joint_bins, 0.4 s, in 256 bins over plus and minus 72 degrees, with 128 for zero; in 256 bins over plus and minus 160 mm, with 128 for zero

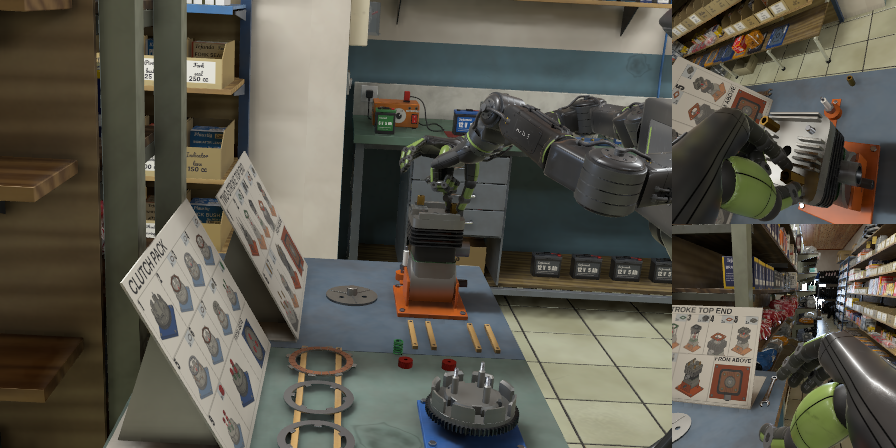R joints 60 84 -73 108 -165 0 -74, 539 -322 215, 48 62 -62, 86 -17 49, 47, tips 15 16 124, 21 78 126, 4 78 126, -13 78 122, -28 80 109. L joints 89 33 -77 102 78 -68 22, 498 24 224, 0 0 -100, -66 75 0, 3, tips 15 -34 125, 16 -61 126, 6 -43 74, -10 -40 66, -21 -39 59. Torso joints 461. Base. Camera 733 1591 611, 0 -96 -27, -100 -1 5

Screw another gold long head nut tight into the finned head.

128 128 128 128 128 128 128 124 128 128 128 128 128 128 128 128 128 128 128 128 128 128 128 126 128 130 124 135 129 113 1 129 116 123 130 140 123 128 128 126 128 128 126 128 128 126 128 128 128 128
